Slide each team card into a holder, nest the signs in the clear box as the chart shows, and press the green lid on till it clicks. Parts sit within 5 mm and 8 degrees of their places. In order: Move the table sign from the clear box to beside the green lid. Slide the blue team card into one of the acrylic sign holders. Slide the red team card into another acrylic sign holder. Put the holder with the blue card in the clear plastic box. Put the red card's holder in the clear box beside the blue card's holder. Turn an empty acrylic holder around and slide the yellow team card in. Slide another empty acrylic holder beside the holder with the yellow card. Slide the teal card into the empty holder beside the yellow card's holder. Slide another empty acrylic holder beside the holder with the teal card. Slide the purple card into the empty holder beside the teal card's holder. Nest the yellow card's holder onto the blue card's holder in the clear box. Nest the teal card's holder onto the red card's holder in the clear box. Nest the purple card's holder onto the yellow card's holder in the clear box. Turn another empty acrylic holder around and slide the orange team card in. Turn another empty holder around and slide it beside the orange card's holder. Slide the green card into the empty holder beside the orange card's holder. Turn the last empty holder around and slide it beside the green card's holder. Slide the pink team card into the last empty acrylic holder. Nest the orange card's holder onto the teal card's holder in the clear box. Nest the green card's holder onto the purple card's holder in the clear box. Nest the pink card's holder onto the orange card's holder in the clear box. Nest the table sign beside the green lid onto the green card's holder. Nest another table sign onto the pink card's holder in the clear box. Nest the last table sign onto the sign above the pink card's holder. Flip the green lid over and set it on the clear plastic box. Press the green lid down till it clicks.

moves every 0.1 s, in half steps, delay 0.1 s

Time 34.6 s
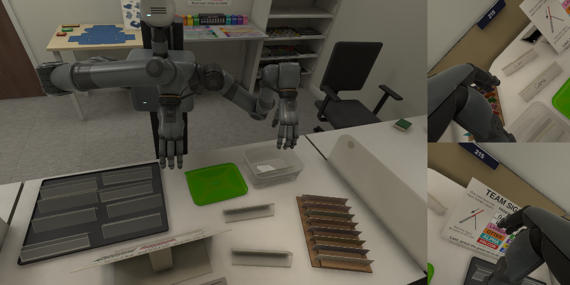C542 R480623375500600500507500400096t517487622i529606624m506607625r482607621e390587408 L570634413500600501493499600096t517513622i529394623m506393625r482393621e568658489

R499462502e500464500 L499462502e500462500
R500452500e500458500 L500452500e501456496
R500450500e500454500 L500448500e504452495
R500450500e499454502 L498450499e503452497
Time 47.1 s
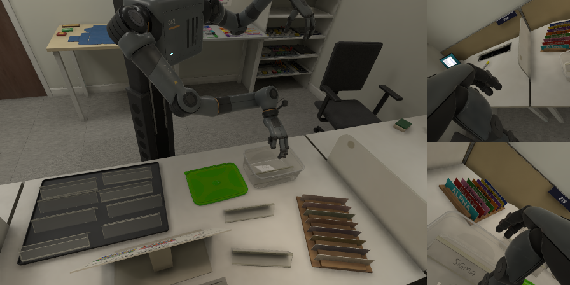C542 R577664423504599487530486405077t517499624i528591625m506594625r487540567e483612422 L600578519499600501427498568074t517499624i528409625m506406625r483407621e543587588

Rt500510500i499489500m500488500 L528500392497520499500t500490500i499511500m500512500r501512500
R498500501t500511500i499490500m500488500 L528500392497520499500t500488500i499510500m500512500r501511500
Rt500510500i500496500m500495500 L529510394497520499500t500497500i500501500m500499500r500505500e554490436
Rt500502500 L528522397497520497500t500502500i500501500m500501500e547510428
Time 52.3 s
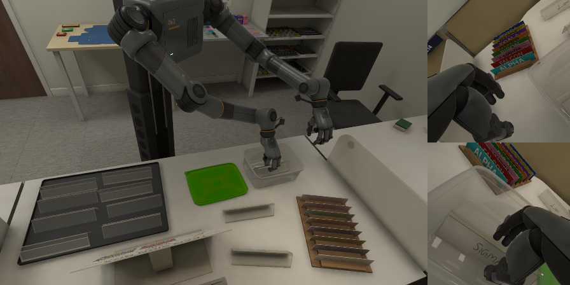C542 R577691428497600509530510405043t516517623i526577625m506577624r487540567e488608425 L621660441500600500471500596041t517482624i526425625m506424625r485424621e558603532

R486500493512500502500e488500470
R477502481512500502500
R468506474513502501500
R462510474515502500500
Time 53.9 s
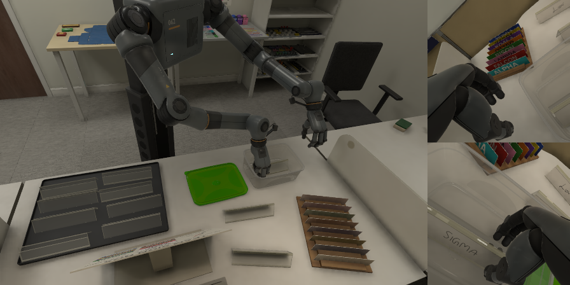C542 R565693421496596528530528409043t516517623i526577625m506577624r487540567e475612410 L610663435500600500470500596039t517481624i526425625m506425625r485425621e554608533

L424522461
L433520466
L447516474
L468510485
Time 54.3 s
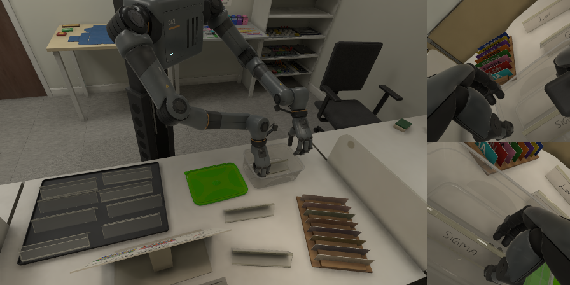C542 R565693421497596528530528409043t516517623i526577625m506577624r487540567e475612410 L595667428500600499470501595039t517481624i526425625m506425625r485425621e549614531

hold
R500500500
hold
hold
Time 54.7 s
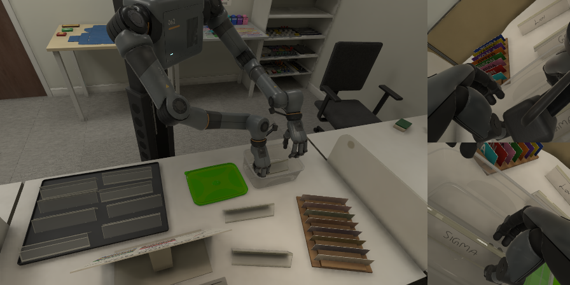C542 R565693421497596528530528409043t516517623i526577625m506577624r487540567e475612410 L593668426500600499470501595039t517481624i526425625m506425625r485425621e548614531

hold
Lt500512500i500502501m500503501r500502501
Lt502510501
Lt503511501i500502501r500503501
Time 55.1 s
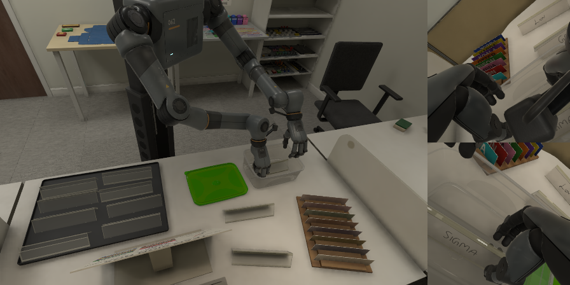C542 R565693421497596528530528409043t516517623i526577625m506577624r487540567e475612410 L593668426500600499470501595046t518489624i526427626m506427625r485426622e548614531

Lt502508500i500503500m500503500r500504500
Lt500508500i500504500m500503500r500504500
Lt499508499i500504499m500503500r500504499
Lt499507500i500504500m500503500r500504499
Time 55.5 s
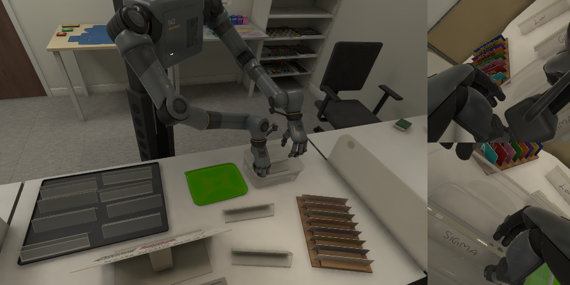C542 R565693421497596528530528409043t516517623i526577625m506577624r487540567e475612410 L593668426500600499470501595052t519499625i526431625m506431626r485431622e548614531

Lt499506499i500503500m500504500r500504500
Lt499507499i500503500m500504500r500503500
Lt499510497i500504499m500504499r500504500
Lt499509497i500504499m500504499r500504499
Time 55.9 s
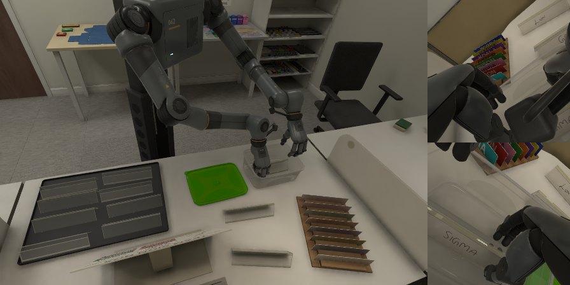C542 R565693421497596528530528409043t516517623i526577625m506577624r487540567e475612410 L593668427500600499470501595057t518509623i525435625m506436625r486435622e548614531

Lt499506498i500504500
Rt500503500i500497500m500498500 Lt500502499i500502500
Rt500505500i500495500m500495500 Lt500501500
Ri500495500
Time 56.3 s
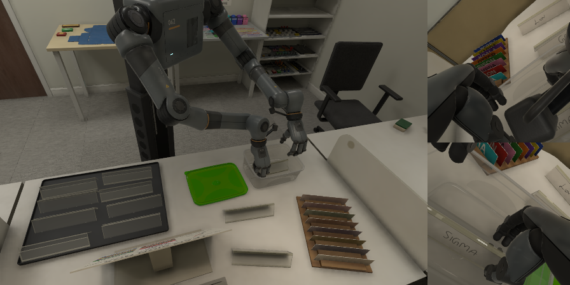C542 R565693421497596528530528409039t517519623i526574625m506575624r487540567e475612410 L593668427500600499470501595059t517514621i525438625m506438625r486438621e548614531

Rt500504500i500495500m500495500
Rt500504500i500495500m500495500
Rt500504500i500495500m500495500 Lt500501500
Rt500504500i500495500m500495500
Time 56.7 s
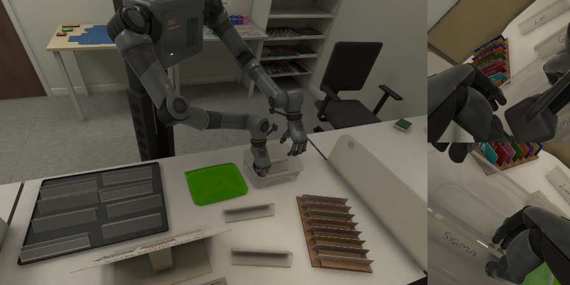C542 R565693421497596528530528409028t517524624i525568625m506569624r487540567e475612410 L593668426500600499470501595060t517515621i525438625m506438625r486438621e548614531

Rt500504500i500495500m500495500
Rt500501500i500495500m500501500
Rt500499500i500495500m500501500
Rt500503500i500499500m500498500
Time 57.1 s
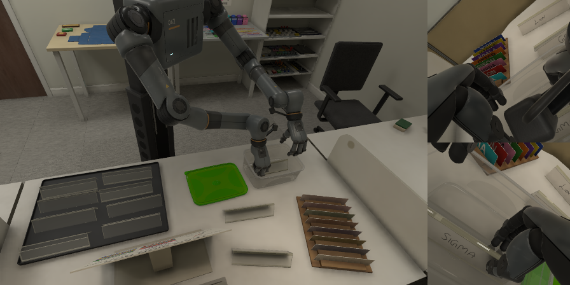C542 R565693421497596528530528409024t516525624i525563625m506567625r487540567e475612410 L593668427500600499470501595061t517516621i525438625m506438625r486438621e548614531

Rt501508498i500498499m500495499r500500498
R500500500503500501500t501509498r500500497
R500500496508500503500t501509498i500496499m500496499r500500497
R502500493513500506500r500500497
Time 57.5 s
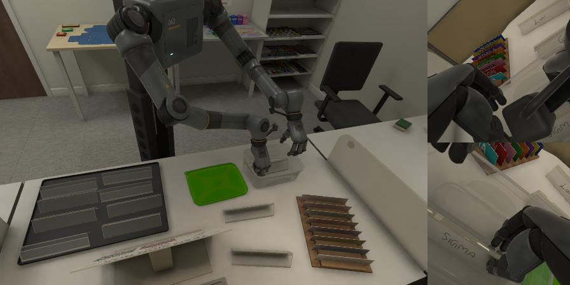C542 R565693421496595530529530409021t517526624i525563625m506566625r487540564e475611410 L593668427500600499470501595061t517516621i525438625m506438625r486438621e548614531

R502500493517500506500r500500497
R502500493519500505500i500497499r500501498
R503498492519500505500
R503498492517500506500 L500504500
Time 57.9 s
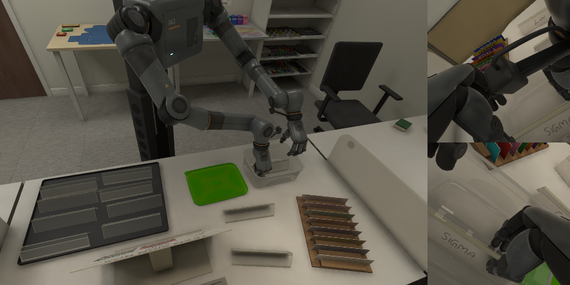C542 R565692420492590543528543414021t517526624i525562625m506565625r487541561e476610409 L593668426500600499470501595061t517516621i525438625m506438625r486438621e548614531

R502500493517500506500 L498526501
R502500493517500506500 L496550500
R503500492517500506500 L493560498
R503500492517500506500 L490562497
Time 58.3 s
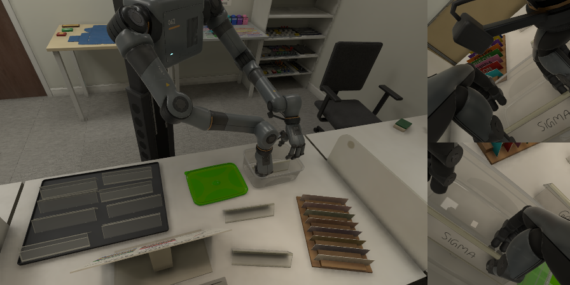C542 R565692419488583554526555421021t517526624i525562624m506565625r487541561e478609409 L592677426500600499470501595061t517516621i525438625m506438625r486438621e546616529

L486558497
L483552496
L481548495
L480544493
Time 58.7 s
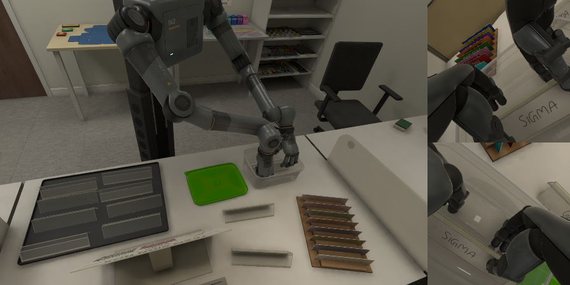C542 R566691418487581557525559423020t517527624i525562624m506564625r487541561e479608410 L588688425500600499470501595061t517516621i525438625m506438625r486438621e543618526

L490528495
hold
hold
hold
hold
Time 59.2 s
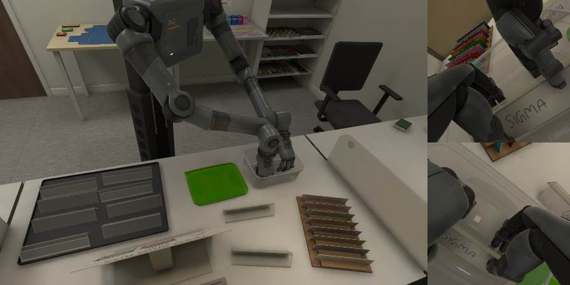C542 R565691418487581557525559423020t517527624i525562624m506564625r487541561e479608410 L587692425500600499470501595061t517516621i525438625m506438625r486438621e541619525

hold
L497508499504502500500
L497516499510504503500
L497520497510504503500
L499520496507502502500
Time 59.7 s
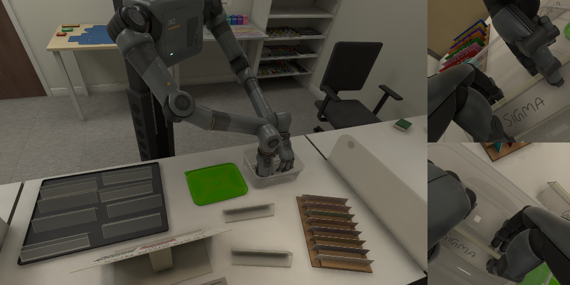C542 R565691418487581557525559423020t517527624i525562624m506564625r487541561e479608410 L587694425499600503472496596061t517516621i525438625m506438625r486438621e542618521

L500514500
hold
hold
hold
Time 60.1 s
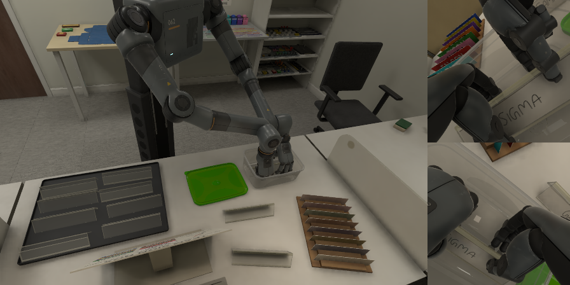C542 R565691418487581557525559423020t517527624i525562624m506564625r487541561e479608410 L586697425499600506473494596061t517516621i525438625m506438625r486438621e542617520

hold
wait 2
Lt499494502i500505499m500505498r500505498
hold
Li500505498m500505498r500505498
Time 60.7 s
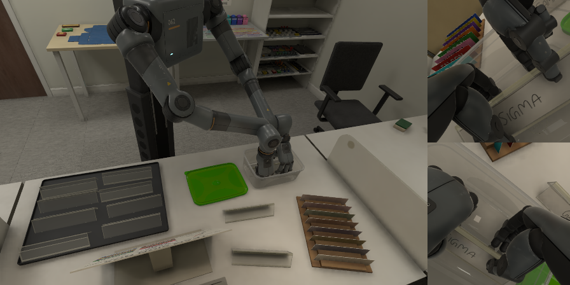C542 R565691418487581557525559423020t517526624i525562624m506564625r487541561e479608410 L586696425499600506472494596053t516512622i525442624m506442623r486442619e542617520

Li500505498m500505497r500505498
Lt499501499i500505498m500505497r500505498
Lt498501499i500505498m500505497r500505498
Li500505498m500505497r500505498
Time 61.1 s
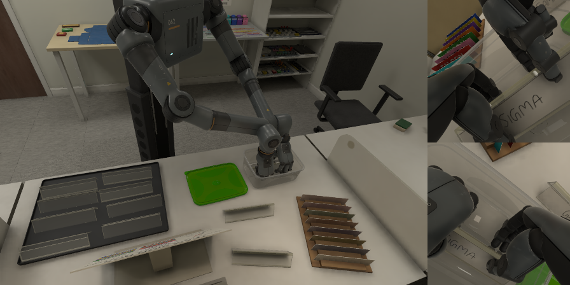C542 R565691418487581557525559423020t516527624i525561624m506564625r487541561e479608410 L586697425499600506472494596050t516512622i524446622m506446621r487447617e542617520

Lt498500500i500505498m500505497r500505497
Li500505498m500505497r500505497
L500500500i500505498m500505497r500505497
Rt500508499i500499500m500497499r500500499 Li500505498m500505497r500505497
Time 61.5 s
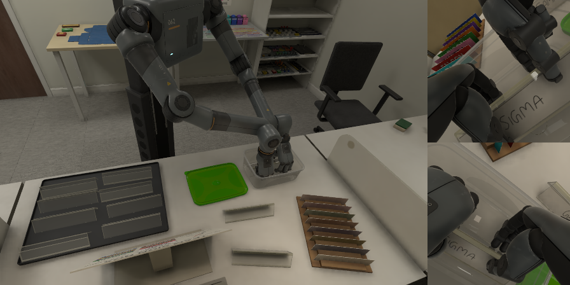C542 R565691418487581557525559423020t516526624i525561624m506564625r487541561e479608410 L586697425499600506472494596049t515515621i524449621m506450618r487452614e542617520

hold
hold
Rt501509498
hold
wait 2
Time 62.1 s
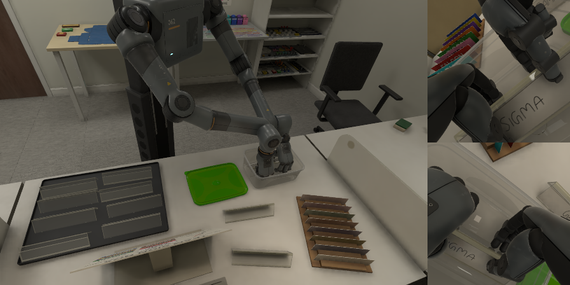C542 R566691418487581557525559423019t516526624i525560624m506564624r487541561e479608410 L586697425499600506472494596049t515517620i524451621m506452617r487454613e542617519

Lt501492503i500504498m500505497r500504497
Lt500491503i500505498
Lm500504497
Lt497490502
Lt496491502
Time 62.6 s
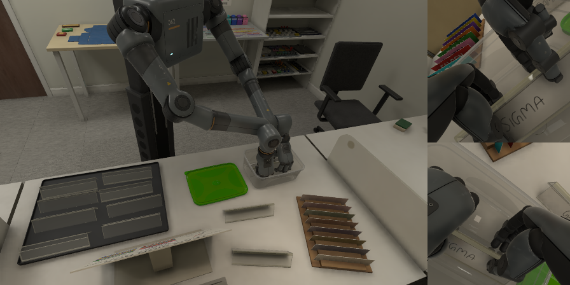C542 R566691418487581557525559423020t516526624i525560624m506564624r487541561e479608410 L586697425498600506472494596048t516517620i524451620m506453617r487455612e542617520

Lt495491502r500502499
hold
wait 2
Rt501504499i500501500m500499499
R499500498t499500500i500499500m500500501
